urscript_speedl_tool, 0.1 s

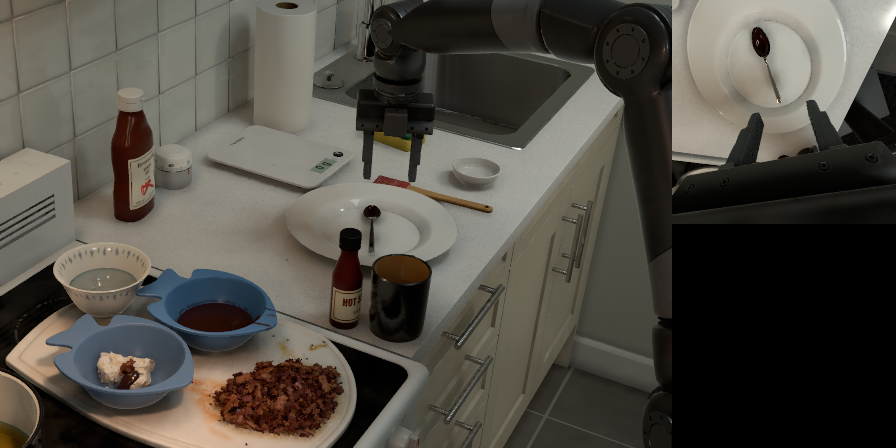R 125 683 1407, 1 100 2, 100 -1 -3, 56. Camera 809, 3 48 87, 100 -6 0

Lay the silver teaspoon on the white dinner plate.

speedl(in_tool([-0.019, 0.018, -0.057, 0.00, 0.00, 0.00]), a=5)
rq_move(92)
